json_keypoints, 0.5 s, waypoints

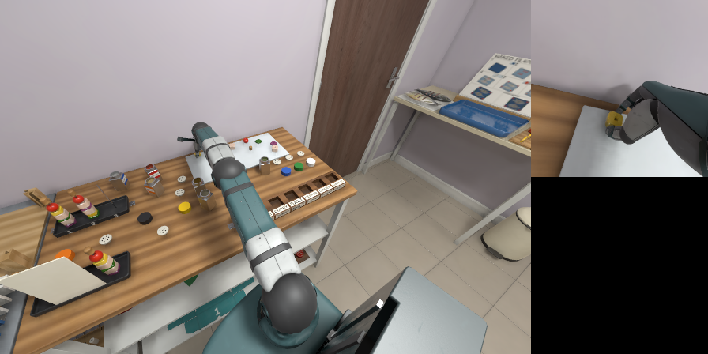R 860 -177 887, 16 23 -96, 82 -57 0, 14, tips 16 27 124, 16 67 125, 6 44 69. Base. Head -42 44. Camera 1 118 1521, 54 -48 -69, -67 -74 0
{"arm": {"points": [840.1, -203.9, 1002.0, 845.6, -167.1, 886.6, 873.5, -186.3, 886.8], "thumb": [15.7, 26.5, 123.9], "index": [15.8, 67.0, 125.1], "middle": [6.3, 43.8, 68.7]}, "base": [0.0, 0.0, 0.000], "head": [-0.731, 0.767]}

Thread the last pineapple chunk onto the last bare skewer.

{"arm": {"points": [839.3, -200.4, 1016.4, 850.4, -167.4, 901.1, 867.0, -178.8, 901.2], "thumb": [16.2, 33.8, 122.4], "index": [16.7, 59.4, 123.2], "middle": [6.4, 43.8, 63.3]}}
